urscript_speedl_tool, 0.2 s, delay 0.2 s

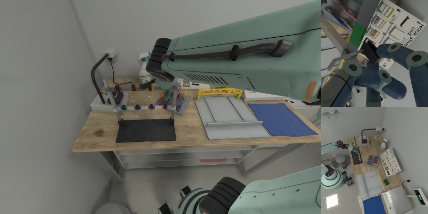R 25 288 455, 6 67 74, 6 -74 67, 24, tips 0 29 102, 11 6 147, -17 7 149. Base. Camera 626, 0 71 71, 100 0 0

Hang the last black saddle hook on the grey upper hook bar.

speedl(in_tool([0.007, -0.005, 0.010, -0.03, -0.05, -0.03]), a=5)
rq_move(239)
set_thumb([0.000, 0.000, 0.000])
set_index([0.000, 0.000, 0.000])
set_middle([0.000, 0.000, 0.000])
set_base([0.000, 0.000, 0.00])
